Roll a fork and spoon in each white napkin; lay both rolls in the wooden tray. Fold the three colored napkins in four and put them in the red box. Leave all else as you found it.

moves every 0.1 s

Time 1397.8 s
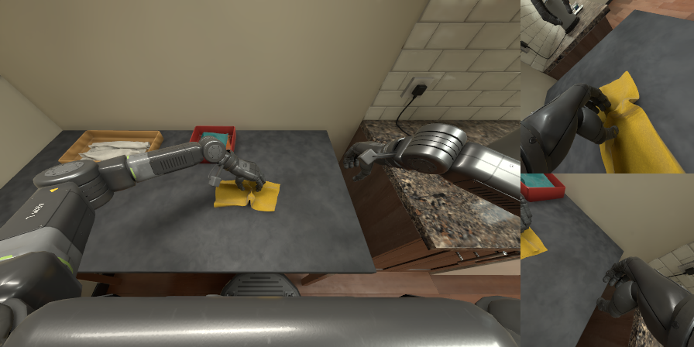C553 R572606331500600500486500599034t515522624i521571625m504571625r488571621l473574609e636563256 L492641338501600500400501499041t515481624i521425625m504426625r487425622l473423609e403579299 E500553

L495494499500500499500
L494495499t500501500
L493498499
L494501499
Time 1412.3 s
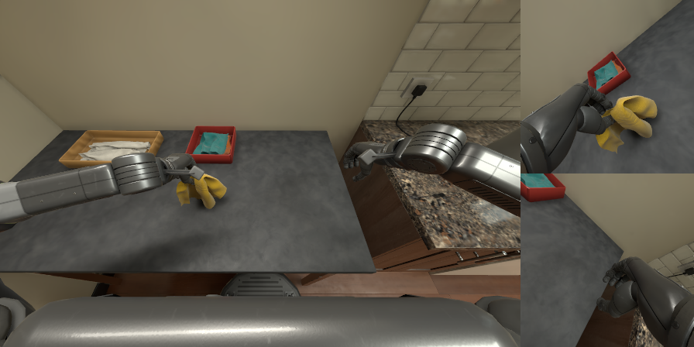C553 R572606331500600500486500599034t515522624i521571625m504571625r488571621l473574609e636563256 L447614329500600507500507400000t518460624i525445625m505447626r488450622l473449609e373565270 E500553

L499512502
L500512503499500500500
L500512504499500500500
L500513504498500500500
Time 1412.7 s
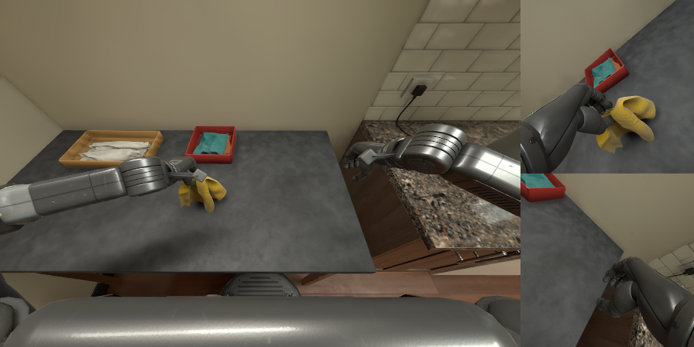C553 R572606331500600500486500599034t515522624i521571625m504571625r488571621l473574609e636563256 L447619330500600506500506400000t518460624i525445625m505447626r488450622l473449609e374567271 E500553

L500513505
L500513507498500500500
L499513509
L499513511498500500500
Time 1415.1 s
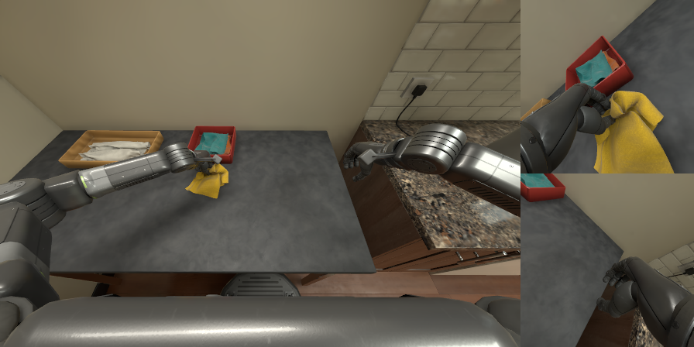C553 R572606331500600500486500599034t515522624i521571625m504571625r488571621l473574609e636563256 L447642359500600500500500400000t518460624i525445625m505447626r488450622l473449609e386577285 E500553

hold
L499499500
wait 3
L500492497
L500485495e496491500
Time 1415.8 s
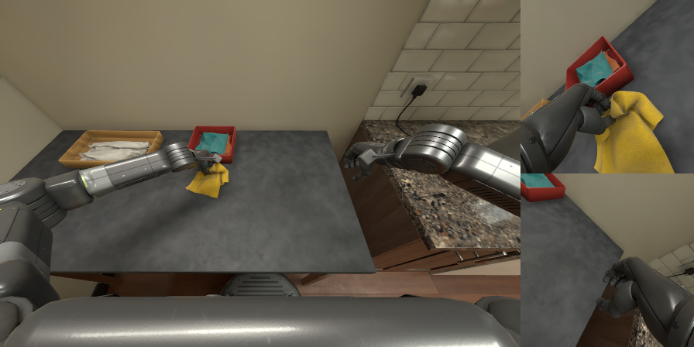C553 R572606331500600500486500599034t515522624i521571625m504571625r488571621l473574609e636563256 L447641359500600500500500400000t518460624i525445625m505447626r488450622l473449609e387577285 E500553

L500480494
L500481493
L501480492
L501480492500501500500
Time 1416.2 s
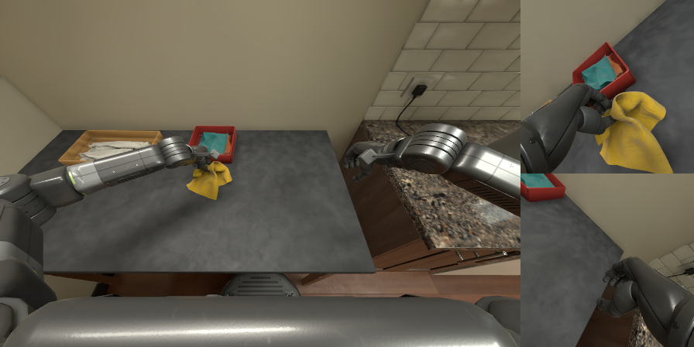C553 R572606331500600500486500599034t515522624i521571625m504571625r488571621l473574609e636563256 L447634357500600500500500400000t518460624i525445625m505447626r488450622l473449609e384573285 E500553

L503477491500505500500
L504475491500509500500
L506472490500512500500
L508471489500513499500
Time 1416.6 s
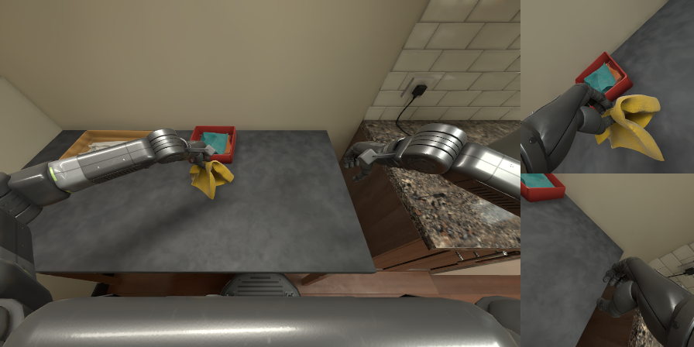C553 R572606331500600500486500599034t515522624i521571625m504571625r488571621l473574609e636563256 L449624354500600500490500401000t518460624i525445625m505447626r488450622l473449609e382569283 E500553

L510472488499514500500
L511474488499514500500
L512480489500515500500e497488499
L513486490500516499500
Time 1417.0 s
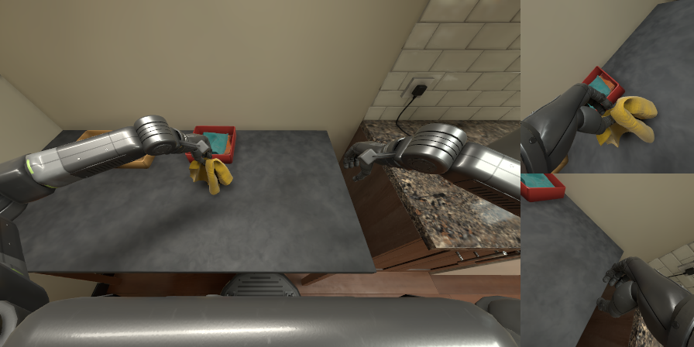C553 R572606331500600500486500599034t515522624i521571625m504571625r488571621l473574609e636563256 L453615349500600500471500404000t518460624i525445625m505447626r488450622l473449609e380565282 E500553

L513492492500518500500
L513496493500518500500
L514497493500519500500
L515497493500519499500
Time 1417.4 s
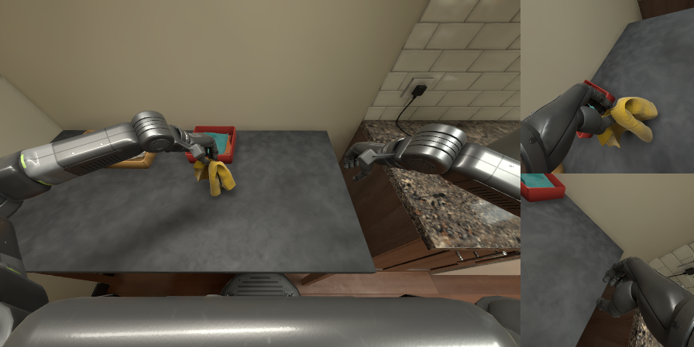C553 R572606331500600500486500599034t515522624i521571625m504571625r488571621l473574609e636563256 L458613347500600500451500413000t518460624i525445625m505447626r488450622l473449609e380563282 E500553

L515496493500519499500
L515497494500519500500
L516497494500519500500
L516498495500519500500
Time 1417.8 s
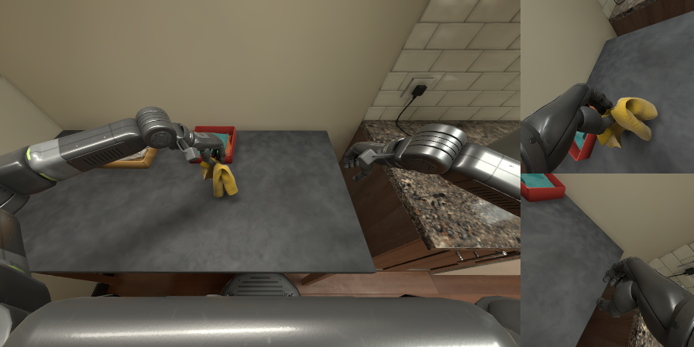C553 R572606331500600500486500599034t515522624i521571625m504571625r488571621l473574609e636563256 L465612344500600500428500431000t518460624i525445625m505447626r488450622l473449609e382563285 E500553

L516498495500518499500
L516498495500518500500
L516498495500517500500e509498511
L516498495500517500500
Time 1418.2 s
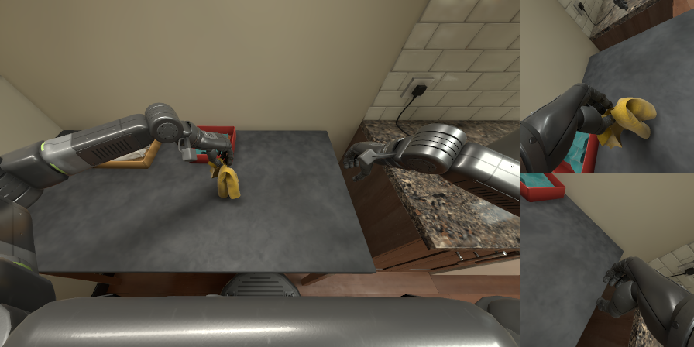C553 R572606331500600500486500599034t515522624i521571625m504571625r488571621l473574609e636563256 L472611342500600500413500451000t518460624i525445625m505447626r488450622l473449609e385563289 E500553

L515498495500516500500
L516499495500515500500
L515499496500514500500
L514499496500514499500
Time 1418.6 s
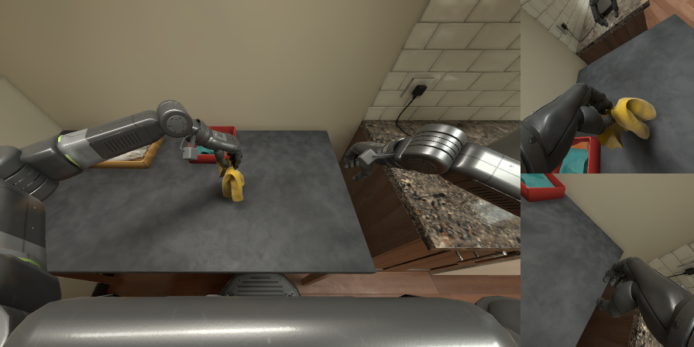C553 R572606331500600500486500599034t515522624i521571625m504571625r488571621l473574609e636563256 L478611341500600500405500470000t518460624i525445625m505447626r488450622l473449609e389564293 E500553

L514499496500513499500
L514500496500512500500
L515501496500512500500
L515503497500511500500
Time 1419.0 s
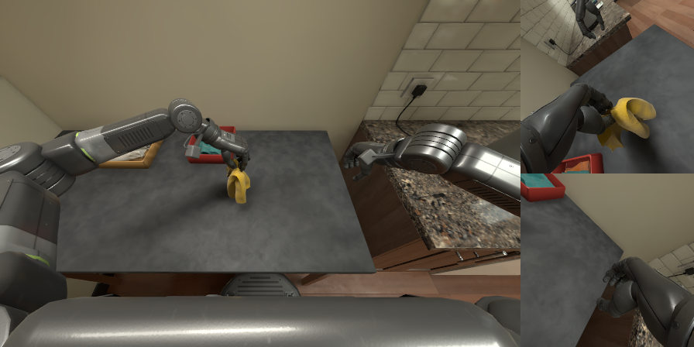C553 R572606331500600500486500599034t515522624i521571625m504571625r488571621l473574609e636563256 L484611340500600500401500487000t518460624i525445625m505447626r488450622l473449609e394565297 E500553

L516505497500511500500
L515505497500510500500
L509503497
L503501498500502500500
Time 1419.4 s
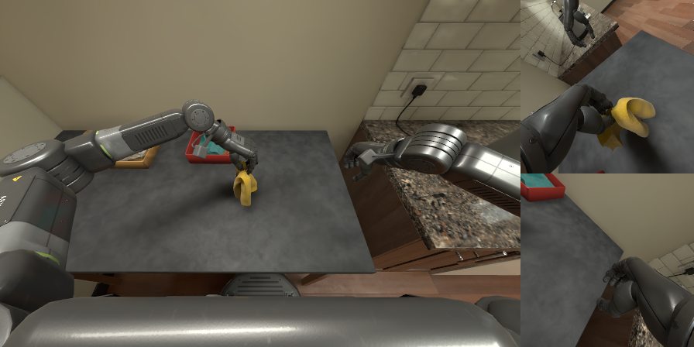C553 R572606331500600500486500599034t515522624i521571625m504571625r488571621l473574609e636563256 L489613339500600499400500499000t518460624i525445625m505447626r488450622l473449609e399567301 E500553

hold
hold
hold
hold
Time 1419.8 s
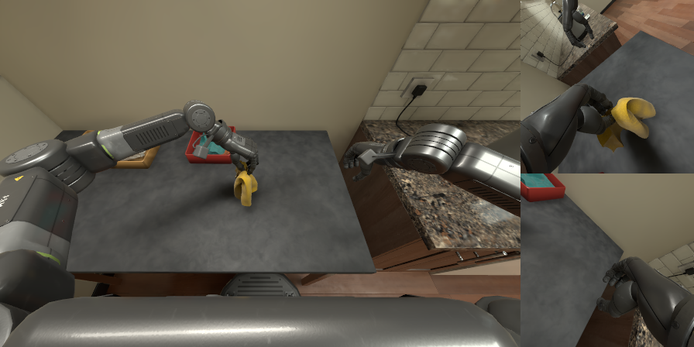C553 R572606331500600500486500599034t515522624i521571625m504571625r488571621l473574609e636563256 L490614339500600499400500500000t518460624i525445625m505447626r488450622l473449609e400567301 E500553

hold
L498499499
hold
hold
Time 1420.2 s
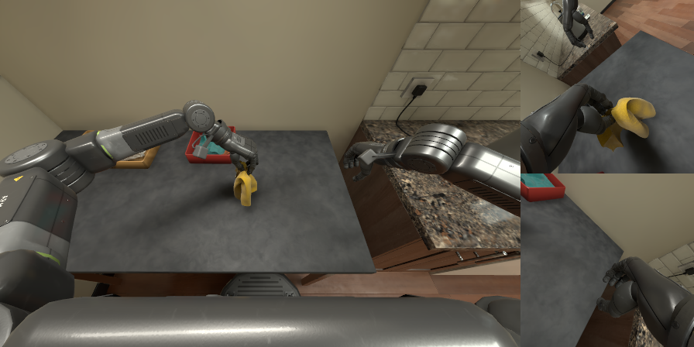C553 R572606331500600500486500599034t515522624i521571625m504571625r488571621l473574609e636563256 L489614339500600499400500499000t518460624i525445625m505447626r488450622l473449609e399567301 E500553

hold
hold
hold
hold
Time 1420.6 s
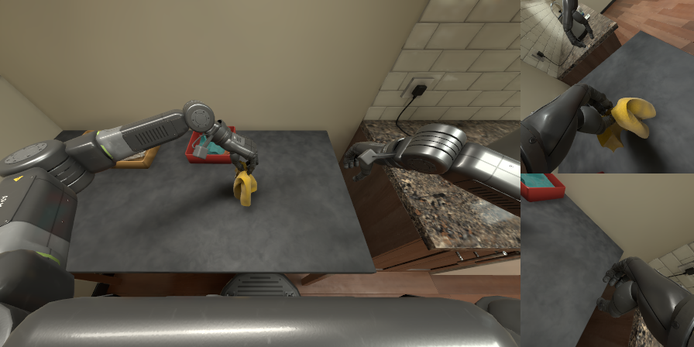C553 R572606331500600500486500599034t515522624i521571625m504571625r488571621l473574609e636563256 L489614339500600499400500499000t518460624i525445625m505447626r488450622l473449609e399567301 E500553

L501501499
L504503498
L505504498
L505505499
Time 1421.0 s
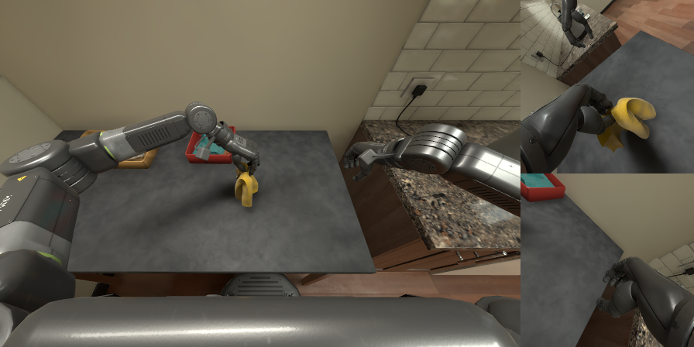C553 R572606331500600500486500599034t515522624i521571625m504571625r488571621l473574609e636563256 L491615338500600499400500499000t518460624i525445625m505447626r488450622l473449609e400568301 E500553

L504505500
L503506499
L503506499
L502507499e503500502
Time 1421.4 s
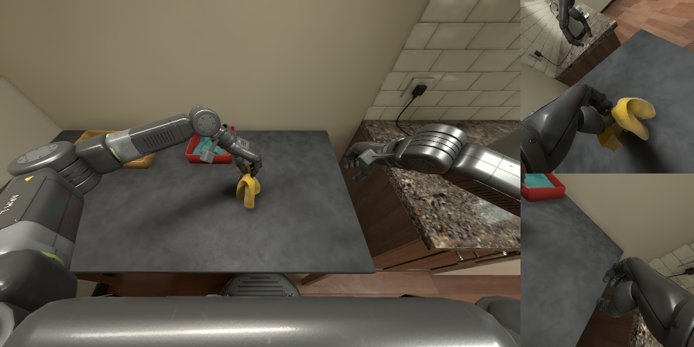C553 R572606331500600500486500599034t515522624i521571625m504571625r488571621l473574609e636563256 L492617338500600499400500499000t518460624i525445625m505447626r488450622l473449609e402569302 E500553

L501507499
L500507499
L498507499
L496508499
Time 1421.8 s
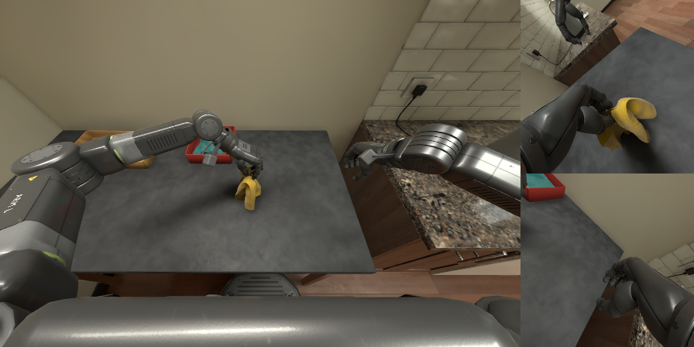C553 R572606331500600500486500599034t515522624i521571625m504571625r488571621l473574609e636563256 L493620338500600499400500499000t518460624i525445625m505447626r488450622l473449609e402570302 E500553

L494509499
L493508499
L492508499
L491507499
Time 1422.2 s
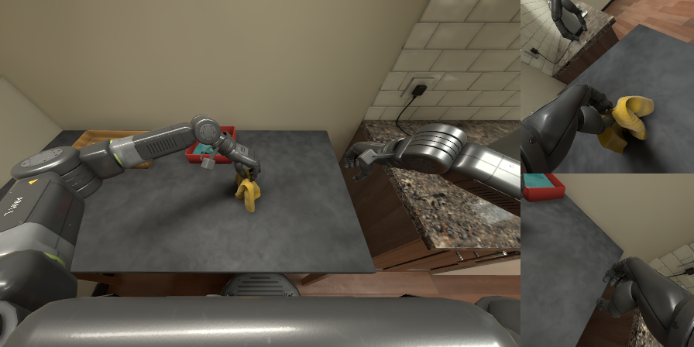C553 R572606331500600500486500599034t515522624i521571625m504571625r488571621l473574609e636563256 L491624338500600499400500499000t518460624i525445625m505447626r488450622l473449609e401572301 E500553

L492507499
L493506499
L494506499
L494505499
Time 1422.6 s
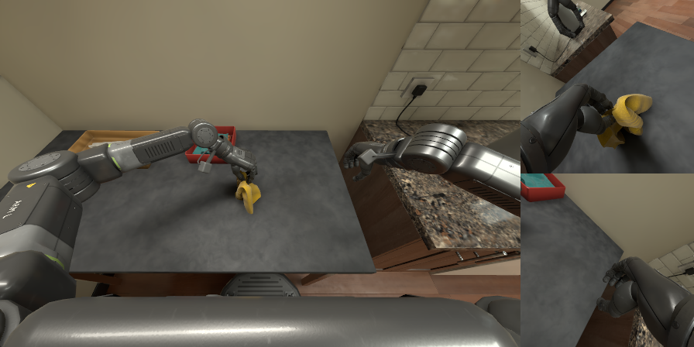C553 R572606331500600500486500599034t515522624i521571625m504571625r488571621l473574609e636563256 L489627338500600499400500499000t518460624i525445625m505447626r488450622l473449609e400573299 E500553

L494505499
L494504499
L495504499
L495503500
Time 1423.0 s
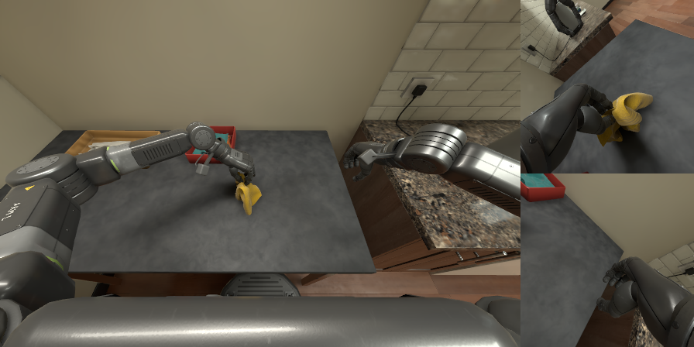C553 R572606331500600500486500599034t515522624i521571625m504571625r488571621l473574609e636563256 L486629338500600499400500499000t518460624i525445625m505447626r488450622l473449609e398574298 E500553

hold
hold
L499499499
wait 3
L502499499
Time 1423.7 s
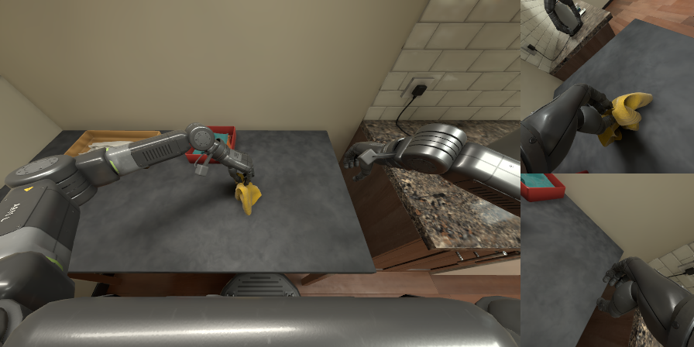C553 R572606331500600500486500599034t515522624i521571625m504571625r488571621l473574609e636563256 L486630338500600499400500499000t518460624i525445625m505447626r488450622l473449609e398574298 E500553

L504500499
L506500499
L507500499
L508500499
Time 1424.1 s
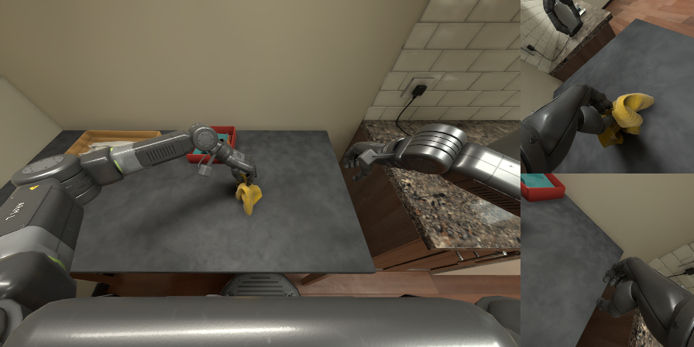C553 R572606331500600500486500599034t515522624i521571625m504571625r488571621l473574609e636563256 L488630338500600499400500499000t518460624i525445625m505447626r488450622l473449609e400575299 E500553

L508501499
L509501500
L509501499
L510501499
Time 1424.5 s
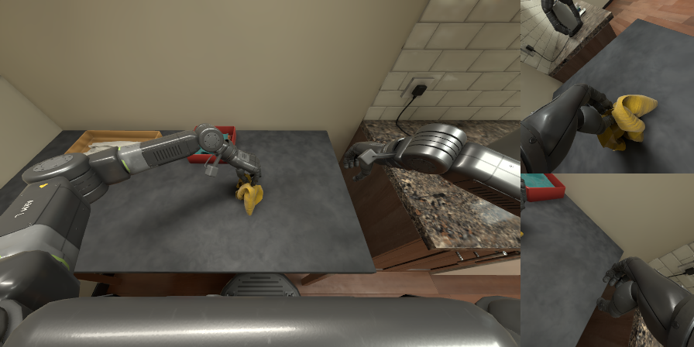C553 R572606331500600500486500599034t515522624i521571625m504571625r488571621l473574609e636563256 L492631338500600499400500499000t518460624i525445625m505447626r488450622l473449609e402575300 E500553

L510502499
L510502499
L509502499e507499505
L508503499
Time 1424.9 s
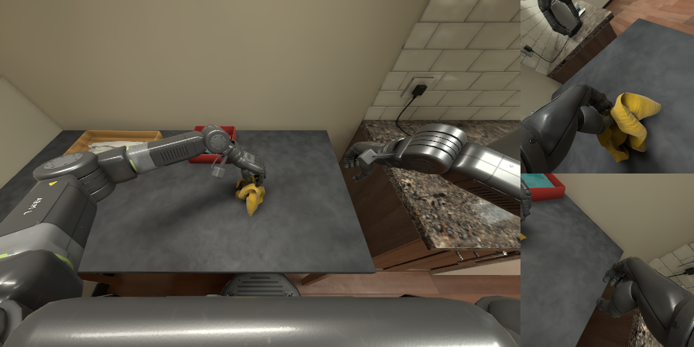C553 R572606331500600500486500599034t515522624i521571625m504571625r488571621l473574609e636563256 L496632338500600499400500499000t518460624i525445625m505447626r488450622l473449609e405576302 E500553

L508503500
L508503499
L506502499
L505502499
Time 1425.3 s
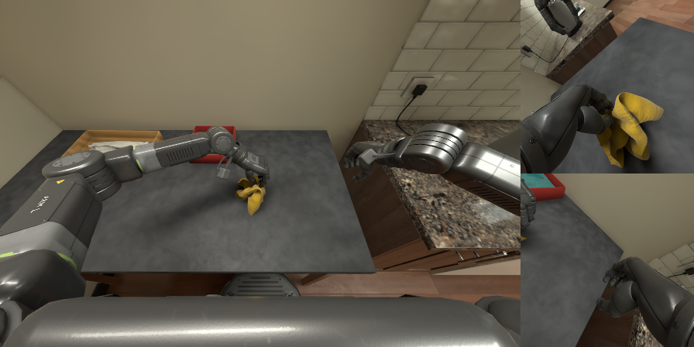C553 R572606331500600500486500599034t515522624i521571625m504571625r488571621l473574609e636563256 L499633338500600499400500499000t518460624i525445625m505447626r488450622l473449609e408576303 E500553

L505501499
L503501499
hold
hold
hold
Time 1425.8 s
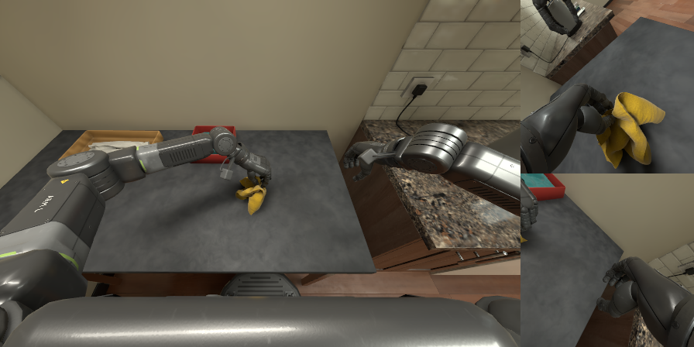C553 R572606331500600500486500599034t515522624i521571625m504571625r488571621l473574609e636563256 L501634338500600499400500499000t518460624i525445625m505447626r488450622l473449609e409577304 E500553

L498493499
L497486499
L495481500
L494479499
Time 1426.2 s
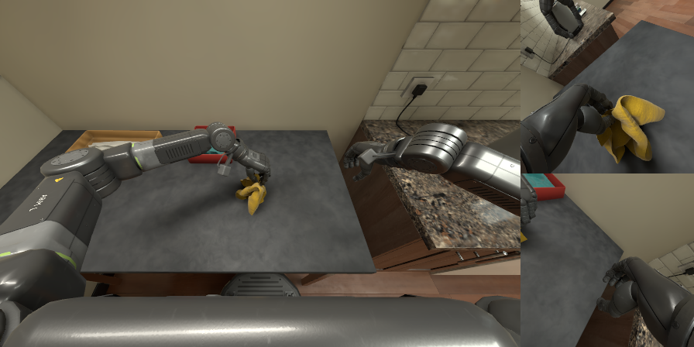C553 R572606331500600500486500599034t515522624i521571625m504571625r488571621l473574609e636563256 L500629338500600499400500499000t518460624i525445625m505447626r488450622l473449609e408575304 E500553

L493477499
L492475499
L490475499
L489476499
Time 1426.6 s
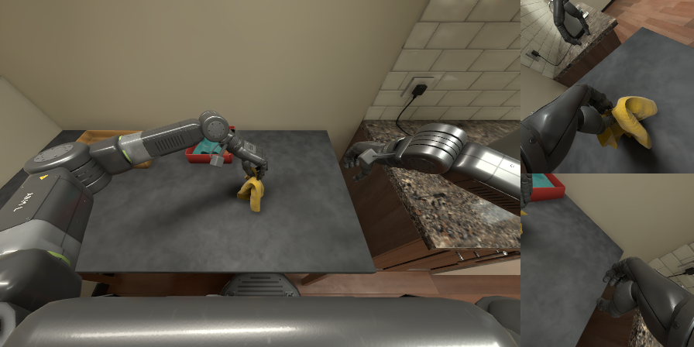C553 R572606331500600500486500599034t515522624i521571625m504571625r488571621l473574609e636563256 L497620338500600500400500499000t518460624i525445625m505447626r488450622l473449609e405571303 E500553

L489477500e491486498
L489479499
L489482499
L490485499
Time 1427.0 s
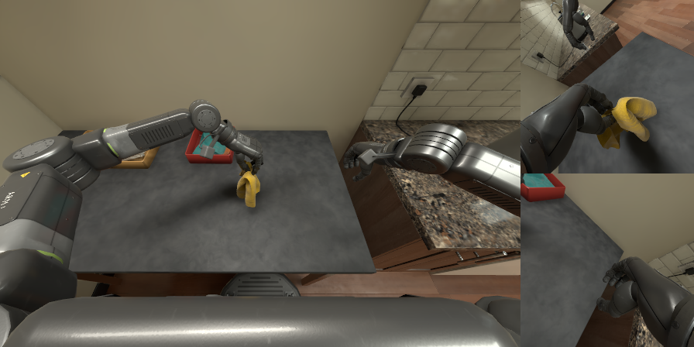C553 R572606331500600500486500599034t515522624i521571625m504571625r488571621l473574609e636563256 L493612338500600500400500499000t518460624i525445625m505447626r488450622l473449609e402567303 E500553

hold
L497496499
hold
hold
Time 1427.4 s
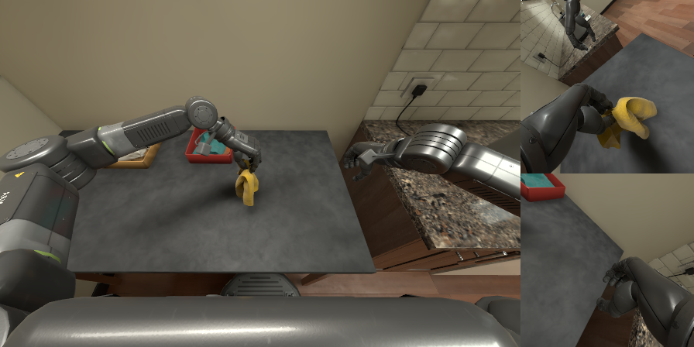C553 R572606331500600500486500599034t515522624i521571625m504571625r488571621l473574609e636563256 L492611338500600499400500499000t518460624i525445625m505447626r488450622l473449609e401566302 E500553

hold
hold
hold
hold
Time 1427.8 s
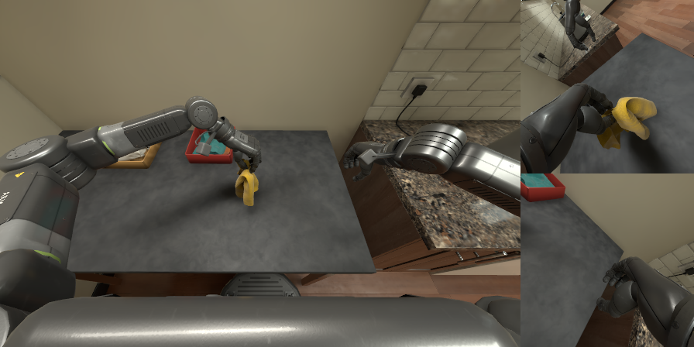C553 R572606331500600500486500599034t515522624i521571625m504571625r488571621l473574609e636563256 L492611338500600499400500499000t518460624i525445625m505447626r488450622l473449609e401566302 E500553

hold
hold
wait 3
L499500499
L501504500
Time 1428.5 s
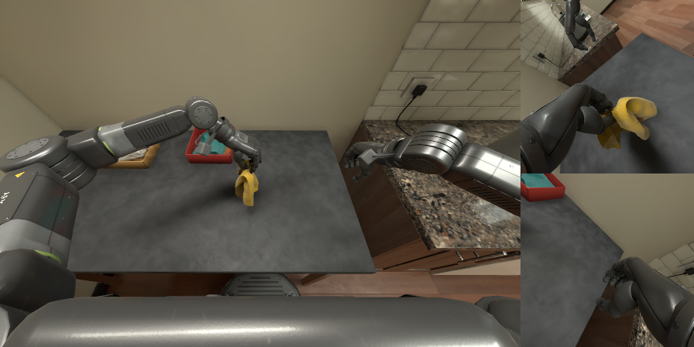C553 R572606331500600500486500599034t515522624i521571625m504571625r488571621l473574609e636563256 L492611338500600499400500499000t518460624i525445625m505447626r488450622l473449609e401566302 E500553

L502508500
L503511501
L503511501
L504512501
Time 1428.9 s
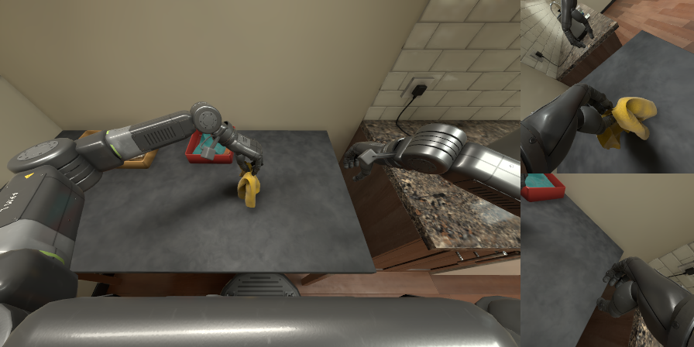C553 R572606331500600500486500599034t515522624i521571625m504571625r488571621l473574609e636563256 L493616339500600499400500500000t518460624i525445625m505447626r488450622l473449609e402568303 E500553

L505512501
L507512501
L508511501
L509511500
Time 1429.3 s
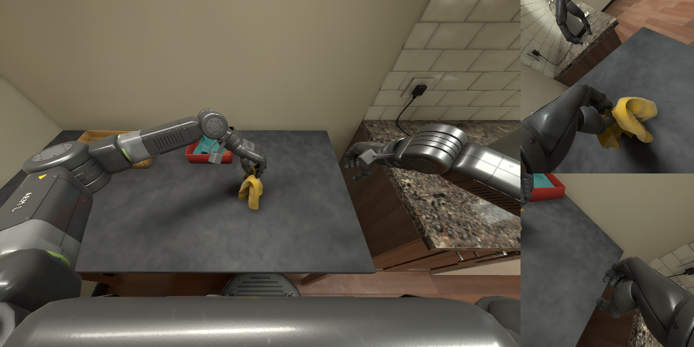C553 R572606331500600500486500599034t515522624i521571625m504571625r488571621l473574609e636563256 L496621340500600499400500499000t518460624i525445625m505447626r488450622l473449609e405571304 E500553

L511511500
L513511500
L514512501
L516512501e514504506
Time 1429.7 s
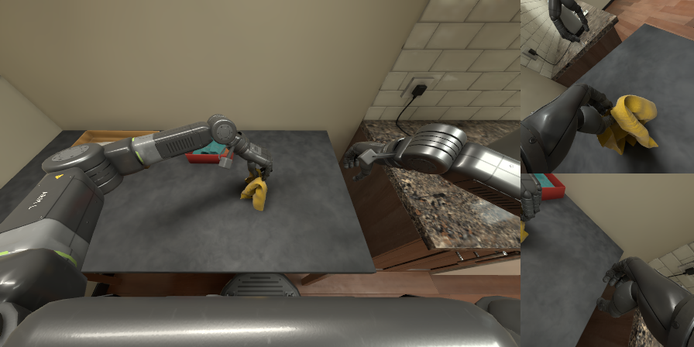C553 R572606331500600500486500599034t515522624i521571625m504571625r488571621l473574609e636563256 L502626340500600499400500499000t518460624i525445625m505447626r488450622l473449609e410573305 E500553

L517512501
L518511501
L518511500
L518512500
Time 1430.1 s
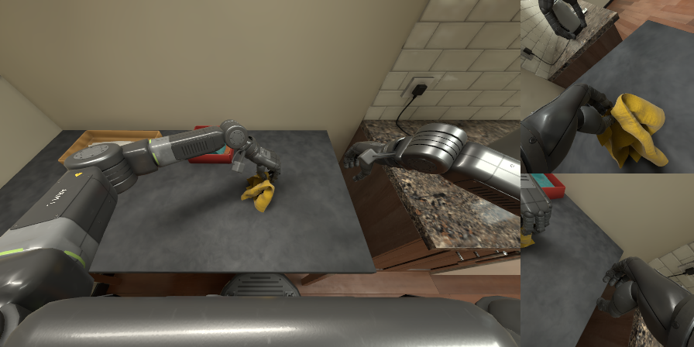C553 R572606331500600500486500599034t515522624i521571625m504571625r488571621l473574609e636563256 L509631341500600499400500499000t518460624i525445625m505447626r488450622l473449609e416575308 E500553

L517512501
L517512501
L517511501
L517510500
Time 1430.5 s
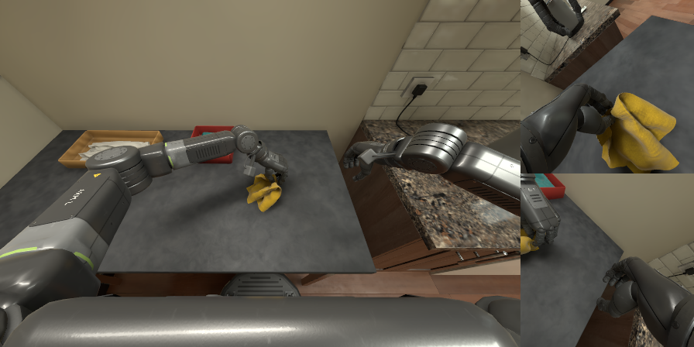C553 R572606331500600500486500599034t515522624i521571625m504571625r488571621l473574609e636563256 L517636342500600499400500499000t518460624i525445625m505447626r488450622l473449609e423578309 E500553

L517509500
L516507500
L515506501
L515505500
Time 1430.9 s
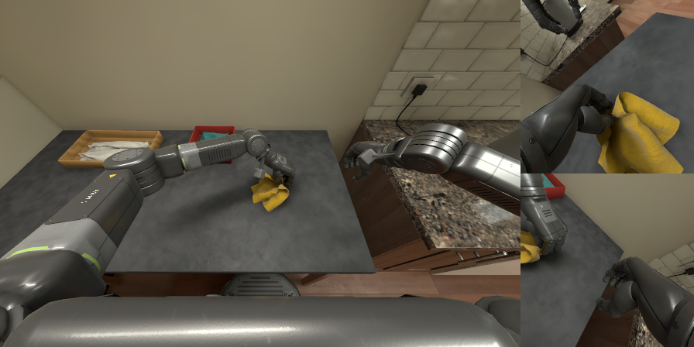C553 R572606331500600500486500599034t515522624i521571625m504571625r488571621l473574609e636563256 L523639342500600499400500499000t518460624i525445625m505447626r488450622l473449609e430580310 E500553

L515505500e516500503
L514504500
L514502500
L513502500
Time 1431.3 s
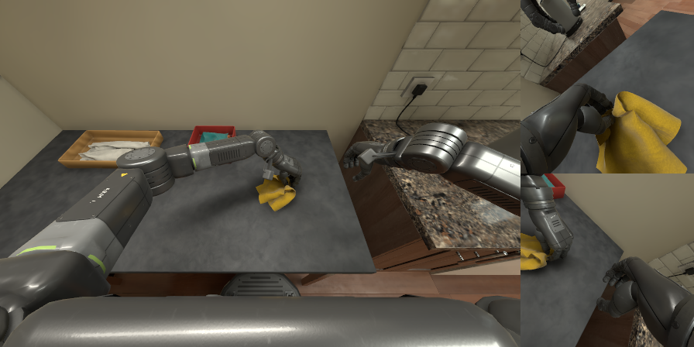C553 R572606331500600500486500599034t515522624i521571625m504571625r488571621l473574609e636563256 L529641342500600499400500500000t518460624i525445625m505447626r488450622l473449609e436581311 E500553

L512502500
L511502500
L511501500
L507500499
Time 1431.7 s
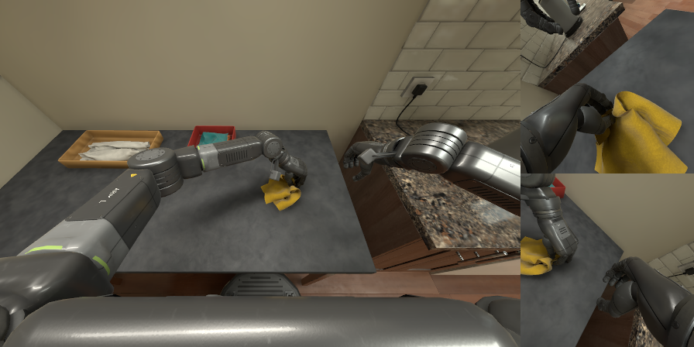C553 R572606331500600500486500599034t515522624i521571625m504571625r488571621l473574609e636563256 L534642343500600499400500500000t518460624i525445625m505447626r488450622l473449609e441582311 E500553

hold
hold
hold
hold
Lt502468483i495517492r500501500
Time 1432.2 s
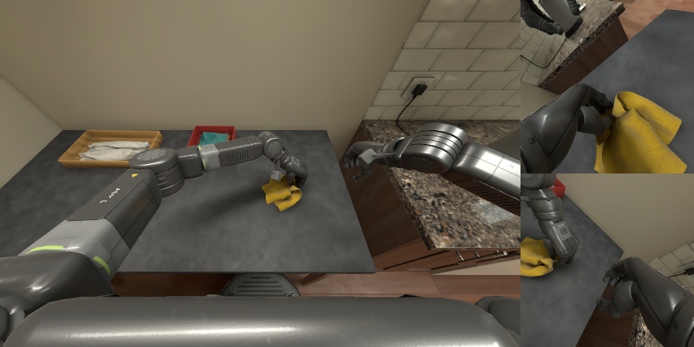C553 R572606331500600500486500599034t515522624i521571625m504571625r488571621l473574609e636563256 L534642343500600499400500499000t518460624i525445625m505447626r488450622l473449609e441582311 E500553

Lt500479490i496510496m500504497r499495501l499494501
Lt498501498i496495499m499490499r499485501l498484501
Lt498518500i498485500m499481500r500482500l498479500
Lt499522501i498482500m499482500r501482500l501486499
